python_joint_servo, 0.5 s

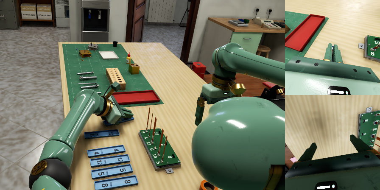R joints 152 43 -114 94 163 -120 87, 541 -248 122, -7 0 -100, 0 100 0, 110. L joints 99 8 -61 45 122 -67 132, 767 -38 26, 26 -82 -51, -96 -16 -24, 6. Torso joints 125. Camera 19 253 559, 80 -36 -48, -36 -93 10
right.servo_j([2.657, 0.751, -1.991, 1.641, 2.853, -2.093, 1.515])
right.gripper.move(0.110)
left.servo_j([1.732, 0.140, -1.058, 0.790, 2.134, -1.163, 2.308])
left.gripper.move(0.006)
torso.move(0.125)

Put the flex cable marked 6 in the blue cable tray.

left.servo_j([1.733, 0.141, -1.059, 0.794, 2.134, -1.164, 2.313])
left.gripper.move(0.011)
